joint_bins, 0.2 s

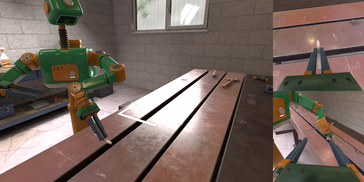R joints 33 43 -12 102 -61 88 -61, 337 -71 1064, -8 94 -32, 99 11 10, 80. L joints 78 30 -99 104 -143 99 120, 457 190 909, 53 45 -72, 67 -75 2, 11. Torso joints 810. Camera 1017 242 1283, -94 15 -32, 16 99 -2

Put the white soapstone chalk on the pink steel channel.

128 128 128 128 128 128 127 255 143 108 102 150 140 132 155 23 129
